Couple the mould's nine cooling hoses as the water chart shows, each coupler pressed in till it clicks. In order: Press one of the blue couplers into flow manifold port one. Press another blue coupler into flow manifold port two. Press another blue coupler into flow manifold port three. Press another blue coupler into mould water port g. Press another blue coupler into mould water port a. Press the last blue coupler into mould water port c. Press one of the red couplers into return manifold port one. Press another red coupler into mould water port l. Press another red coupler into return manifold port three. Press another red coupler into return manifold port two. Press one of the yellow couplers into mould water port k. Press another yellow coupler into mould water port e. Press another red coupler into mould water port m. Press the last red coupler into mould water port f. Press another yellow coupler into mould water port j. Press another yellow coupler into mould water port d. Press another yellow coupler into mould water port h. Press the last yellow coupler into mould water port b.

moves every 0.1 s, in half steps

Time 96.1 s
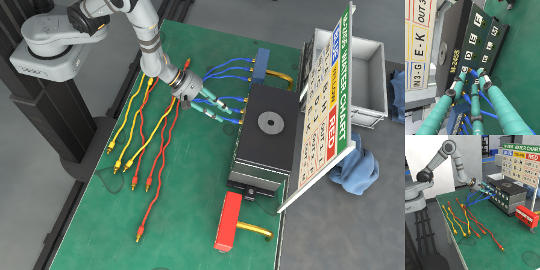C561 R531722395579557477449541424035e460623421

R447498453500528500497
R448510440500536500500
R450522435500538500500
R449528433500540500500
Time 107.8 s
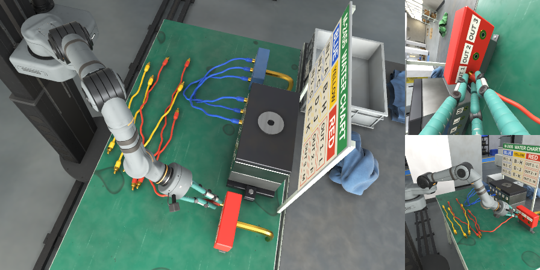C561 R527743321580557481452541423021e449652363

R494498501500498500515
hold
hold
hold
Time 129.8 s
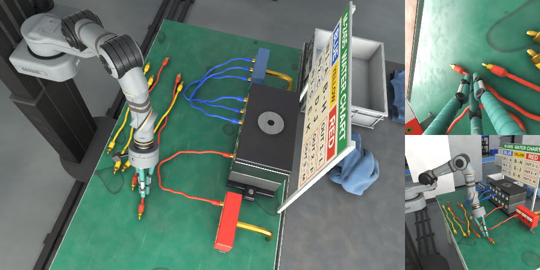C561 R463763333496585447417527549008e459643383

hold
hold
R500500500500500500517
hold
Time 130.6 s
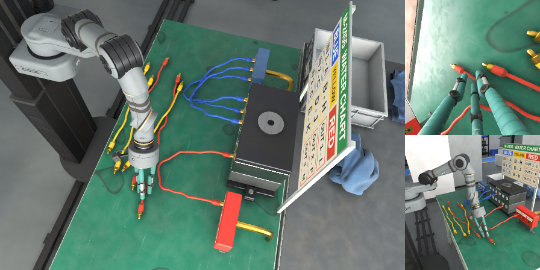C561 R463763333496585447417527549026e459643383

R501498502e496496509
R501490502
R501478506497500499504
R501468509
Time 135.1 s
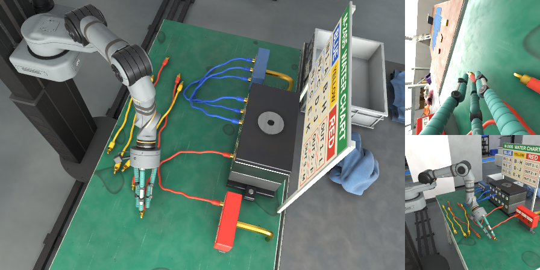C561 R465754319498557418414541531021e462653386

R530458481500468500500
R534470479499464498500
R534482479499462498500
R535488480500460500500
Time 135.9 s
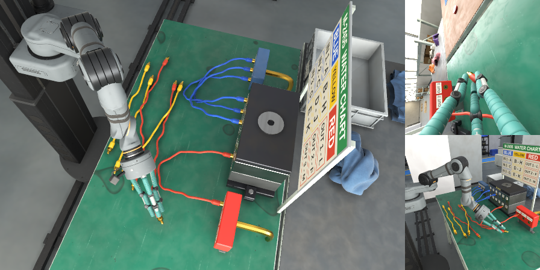C561 R480745311540557428410540482021e446645372

R536490478502460499500
R537490479502460499500
R535490480499462498500
R535490480499462498500
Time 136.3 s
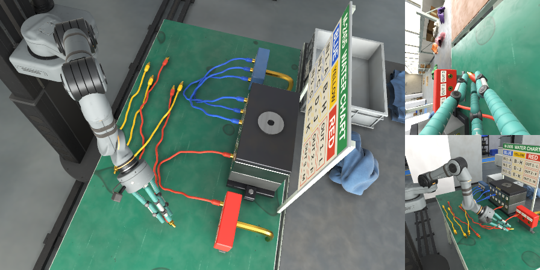C561 R488743307559557442419541458021e439644363

R535490480500460500500
R534490479502460499500
R534490479502462499500
R535490480499462498500
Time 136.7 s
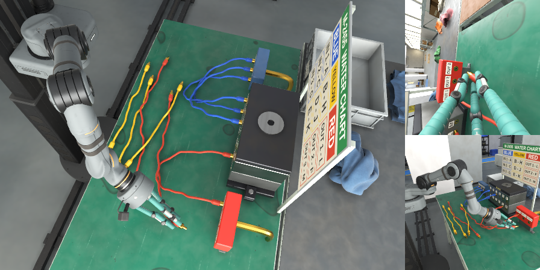C561 R495741303572557462434541437021e432645355

R538492481499464498500
R538494481500468500500
R539500483500476500500
R541506486499486498500
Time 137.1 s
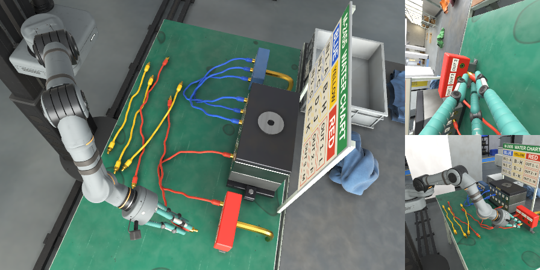C561 R503740299579558479450541424021e429652349

R545510488499494498500
R543512490
R531510493
R518506496
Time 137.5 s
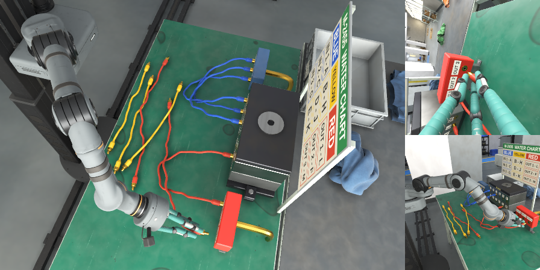C561 R511742297580557482453541422021e433659348

R508502497
hold
hold
hold
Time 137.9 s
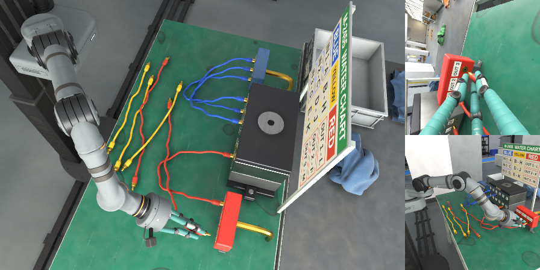C561 R512743297580557481452541422021e433660349

hold
R504500500
R511498498
R517498497
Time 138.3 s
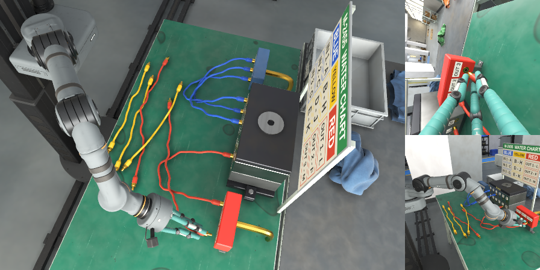C561 R514742296580557481452541422021e434661349

R518500496500502500500
R516500495
R512500497
R512498497
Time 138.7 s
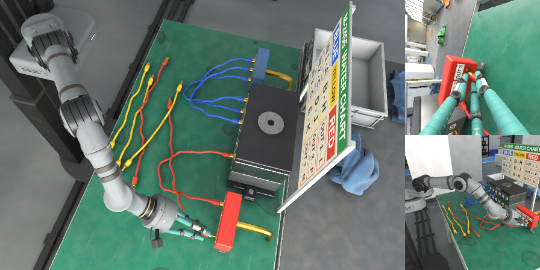C561 R517742296580557481452541423021e436662349

R511498498
R510498496
R508498497
R508498497
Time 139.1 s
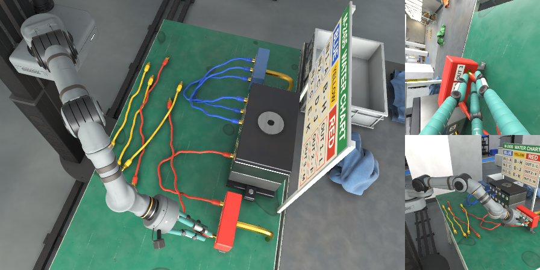C561 R518743295579558481451541423021e436664350

hold
hold
R512496497
R518496496
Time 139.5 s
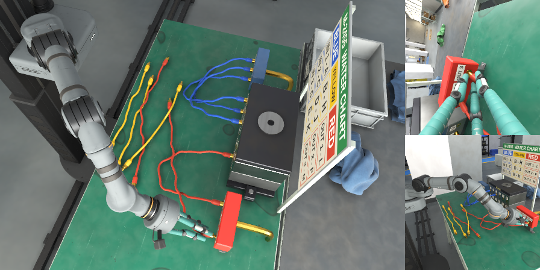C561 R518742295579558481451541423021e436664350

R523496495499498498500
R525496494
R529496494
R533496493
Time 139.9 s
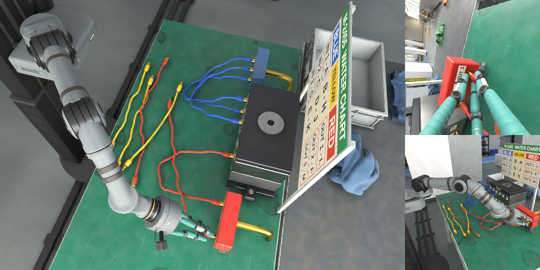C561 R519742295578560483452541423021e437666350

R503504498500500500500
hold
hold
R504502500
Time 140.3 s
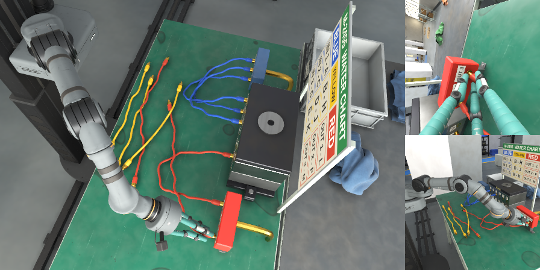C561 R519743295578560483452541423020e437665350

hold
hold
hold
hold
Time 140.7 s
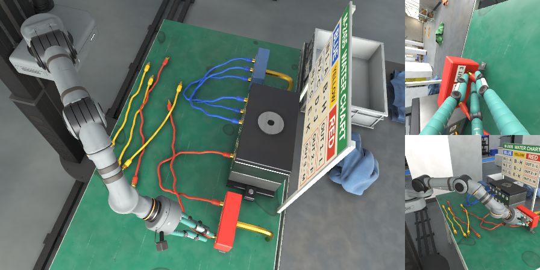C561 R519743295578560483452541423020e437666350

hold
R509498499499500498500
R513496499497502495500
R519494497
R526490496
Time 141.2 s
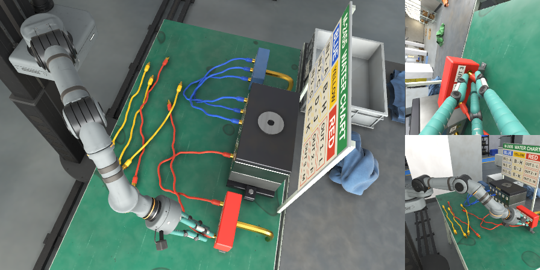C561 R519743295578559482451541423021e437665350

R528488496
R531490497
R532490494
R531490493
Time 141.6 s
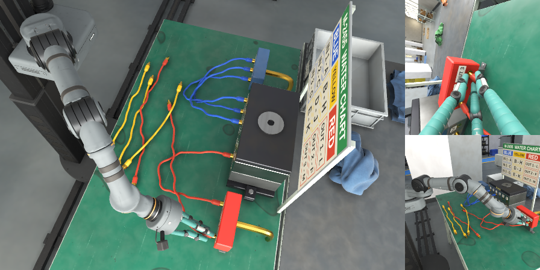C561 R519742295578560482451541423021e437666350

R532492491
R503504498500500500500
hold
hold
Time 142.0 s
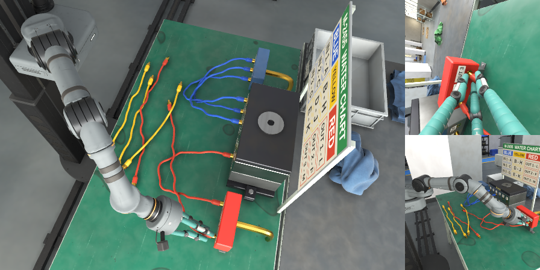C561 R519743295578561483451541423021e437665350

hold
hold
R507502500
R512500500498500497500
R517498501496500493500
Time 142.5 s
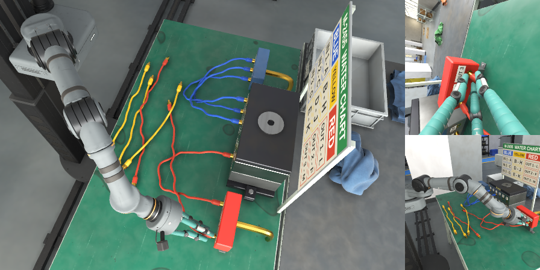C561 R519743295578560482451541423021e437666350

R522494501
R527492502
R530492502
R531492504
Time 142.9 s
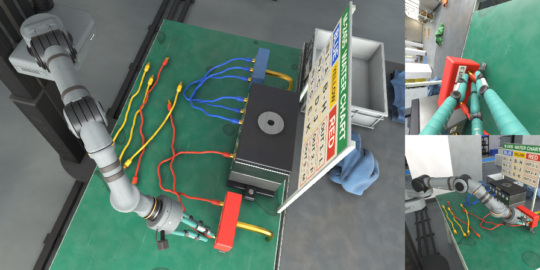C561 R520743295578560481451540423021e438665350

R526496507
hold
R525498506
R523498502
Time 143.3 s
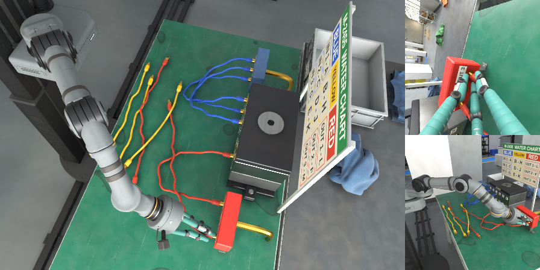C561 R520743295578559481450540423021e438665350

R519498500
R513498499
R507498500
R501500502
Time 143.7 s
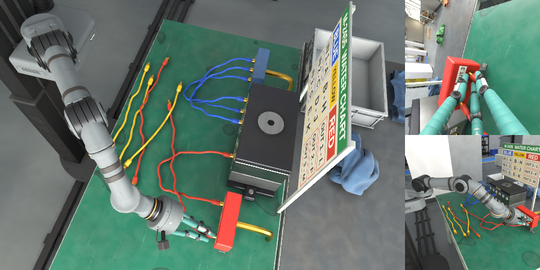C561 R520743295579559481451540423021e437666350

R499500503
hold
hold
R499500503500500500515
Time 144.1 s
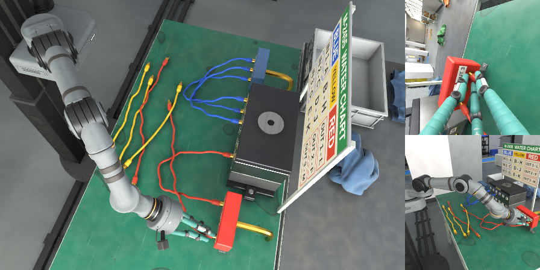C561 R520743295579558481452541422020e437665350

hold
hold
R499500498
hold
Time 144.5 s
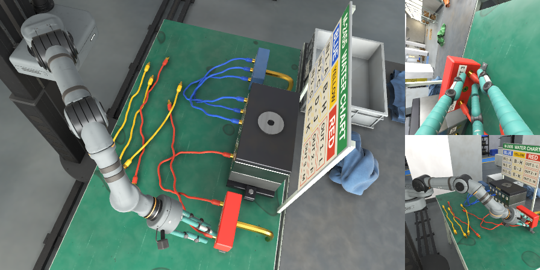C561 R520743295579558481452541422035e437665350

hold
R499500498
R496496500
R491488501
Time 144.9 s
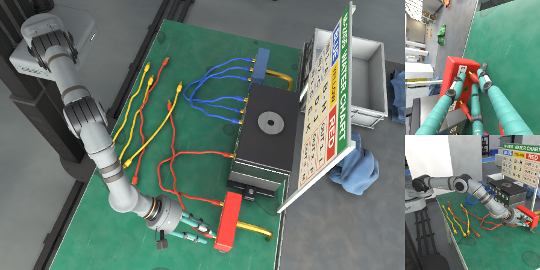C561 R519742295579558481452541422036e437665350

R480478506
R466468510
R453464515500502500500
R447466524502506499497
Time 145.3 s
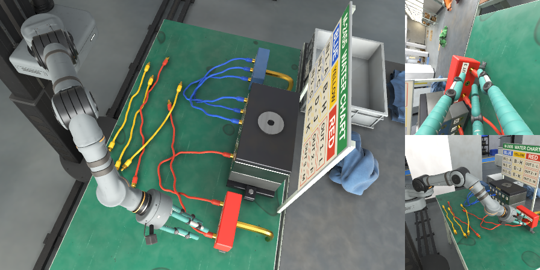C561 R511735297579557479450541423036e434654350

R447476536502514499497
R450490548500522500500
R455506559501530502500
R455516564501536502500
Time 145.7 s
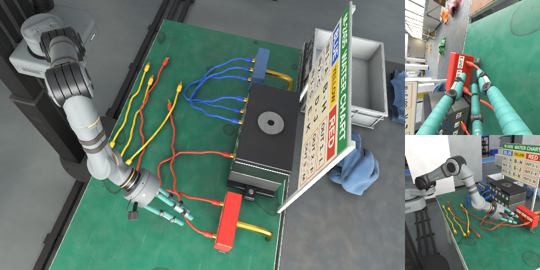C561 R501733308574557465437541434033e433640357

R455520564501538502500
R454522562501538502500
R454522562501538502500
R454522562501538502500
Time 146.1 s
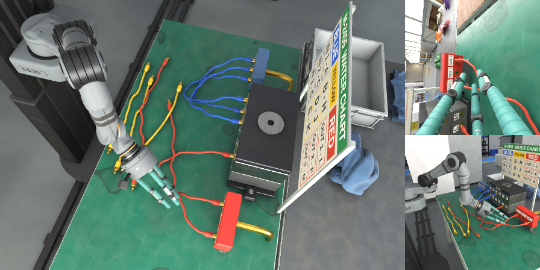C561 R490737321562557446421541454033e440637368

R455522564501538502500
R454522562500540500500
R452522563500540500500
R454522562498540501500
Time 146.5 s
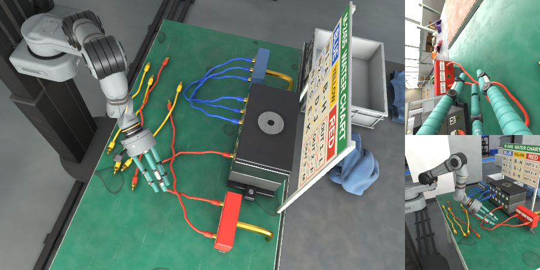C561 R480742334544557431412542478033e449640379

R455522564499540503500
R453520565501540502500
R452520563500540500500
R452522563498540501500
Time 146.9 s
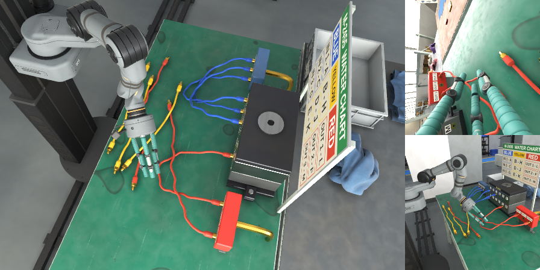C561 R470746347523558422409541504033e460645394

R455522564498540501500
R455522564500540500500
R457524560500538500500
R462526552500534500500
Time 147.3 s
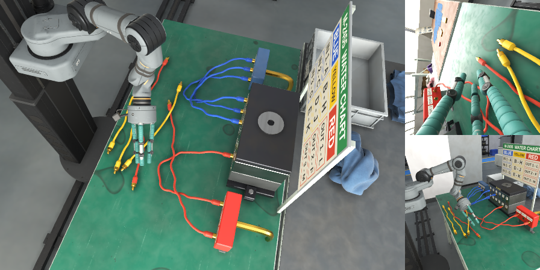C561 R461751360501557418413542528033e470650410

R472522539501524502500
R483516525501516502500
R491510513
hold
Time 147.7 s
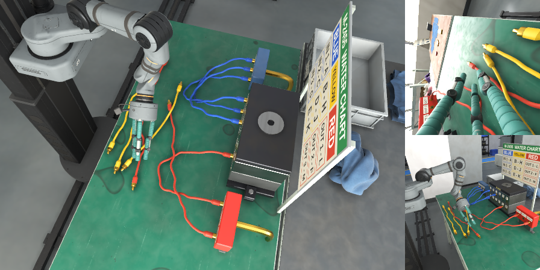C561 R458753364493558418416541536033e474654417

hold
hold
R497500492
R495502484500502500500
R494506471
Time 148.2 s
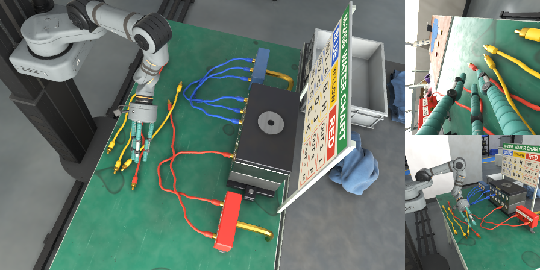C561 R457754362492558419417541537033e474654416

R494510461
R494512452
R491514449500502500500
R494518452
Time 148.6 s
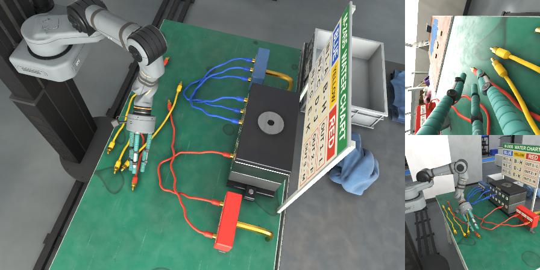C561 R455757352491557419417541538033e471656406

R494520461
R496524474
R498524485
R500522493
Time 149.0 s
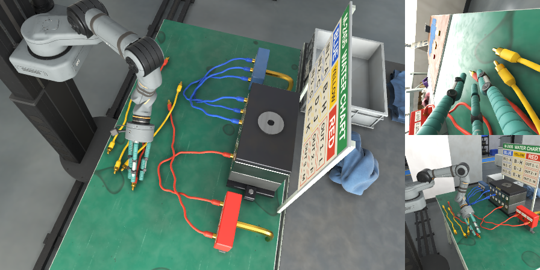C561 R455762347491557419417541538033e469661400

R501518497
R500512500
R500510500500500500490
R500510500500500500490
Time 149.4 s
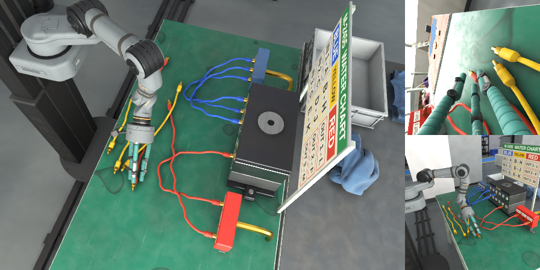C561 R455763347491556418417541537031e470663400

R500510500502500499490
R502510499502500499481
hold
hold
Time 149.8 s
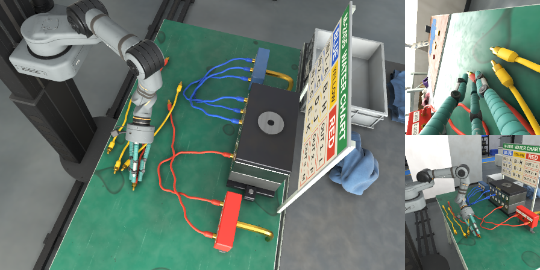C561 R455763347491557418417541538021e470664400

hold
hold
hold
hold
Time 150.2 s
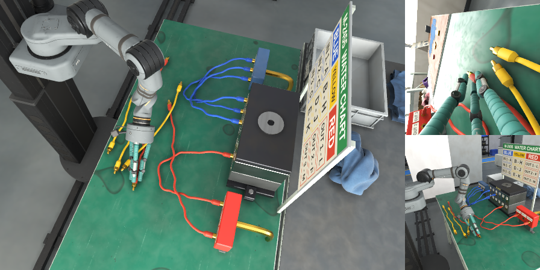C561 R455763347491557418417541538021e470664400

R503498498
R503488498502498499500
R506466494500494500500
R512448490500490500500
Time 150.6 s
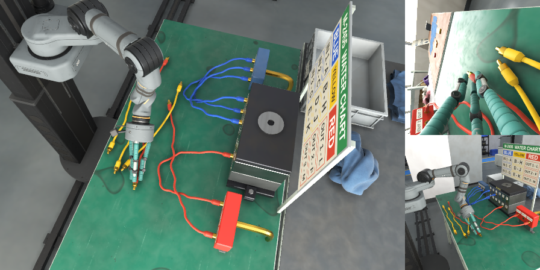C561 R456759346494557418416541535021e469660399

R523442483500480500500
R533444474500472500500
R539456468500466500500
R544466468500464500500
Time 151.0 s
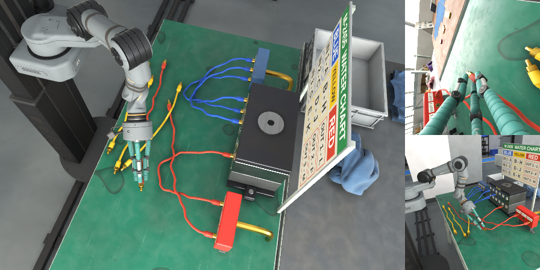C561 R463748341511558419410541517021e463648394

R545474467499462498500
R545480467499462498500
R545484467499460498500
R546484469500460500500
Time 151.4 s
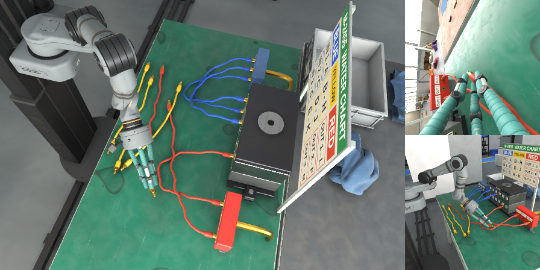C561 R473744334533557425409541492021e454644384

R545484470500460500500
R546482469500460500500
R546482469502460499500
R545482467502462499500
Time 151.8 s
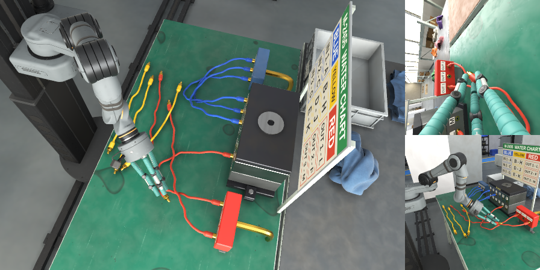C561 R483740328552557437415541467021e446639374

R544484468502462499500
R545482470501460497500
R545482470499460498500
R545484467500460500500
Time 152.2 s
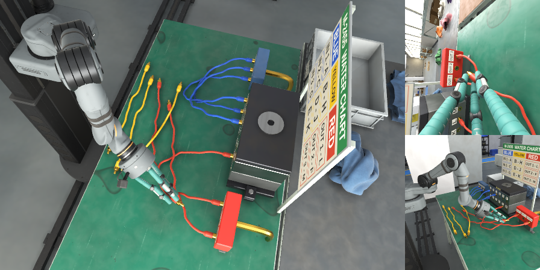C561 R493736321568557454428541444021e438637366

R545488467500462500500
R544492468500462500500
R545504470500466500500
R543516471500470500500
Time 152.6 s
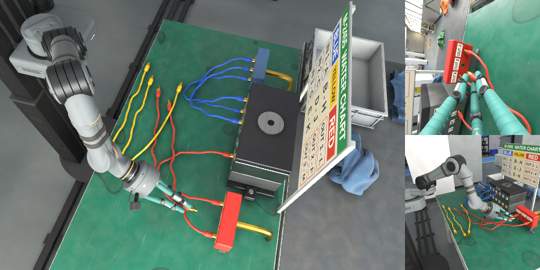C561 R502736315577558474445541427021e434639358

R546524476499478498500
R547526480499486498500
R546524487
R539518490500500500500
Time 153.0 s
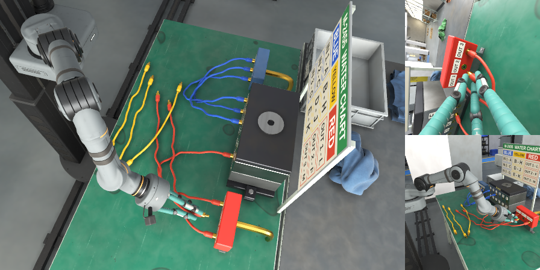C561 R511741311580557482453541422021e436649354

R529512494
R518508496
hold
R503502501
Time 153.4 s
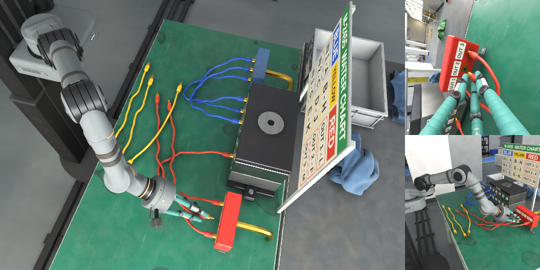C561 R515743310580557481452541422021e439653354

hold
hold
R503500498
R510498496
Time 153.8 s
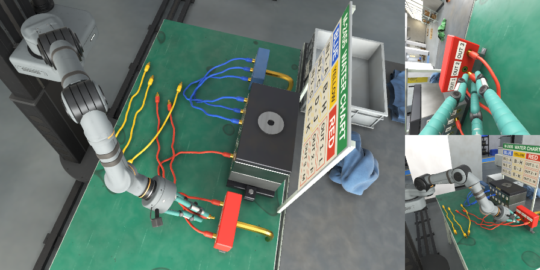C561 R515743310580557481452541422021e439653354

R516500495500502500500
R518500496
R519500497500502500500
R517498497
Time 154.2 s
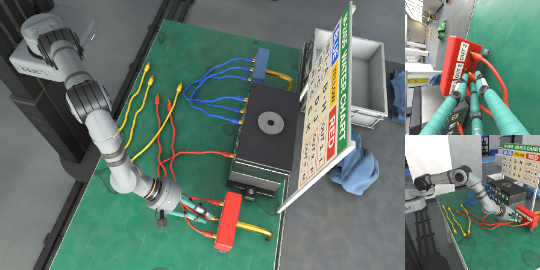C561 R519743309579557480451541423021e441654355

R512500497
R511500498
R511498498
R511498498
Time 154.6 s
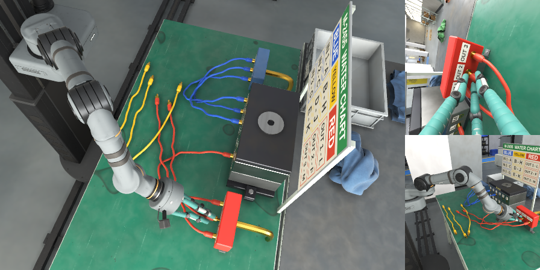C561 R520743309579558480451541423021e442655355

hold
hold
hold
hold
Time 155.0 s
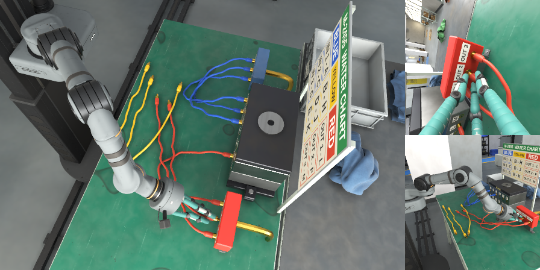C561 R521743309579558480451541423021e442655355

hold
R515498498
R521498496499498498500
R524498497
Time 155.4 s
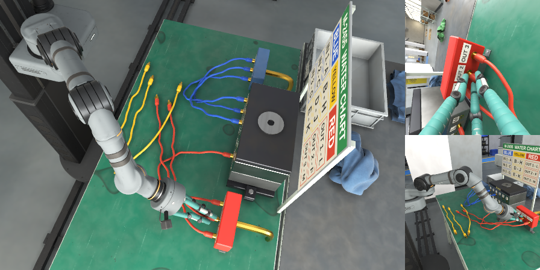C561 R522743308579559481451541423021e442656355

R525496498499498498500
R529496501
R532496501498498497500
R533496503
